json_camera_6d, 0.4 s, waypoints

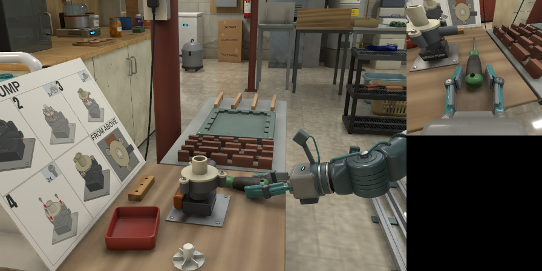R 114 109 827, -88 16 44, 38 -33 87, 48. Base. Camera 407, 0 -94 -35
{"arm": {"position": [0.114, 0.109, 0.827], "rotation": [-0.280, -0.932, -0.229, 0.379, -0.326, 0.866], "gripper": 0.048}, "base": [0.000, 0.000, 0.000]}

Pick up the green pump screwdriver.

{"arm": {"position": [0.114, 0.109, 0.826], "rotation": [-0.085, -0.946, -0.312, 0.379, -0.320, 0.868], "gripper": 0.048}, "base": [0.000, 0.000, 0.000]}
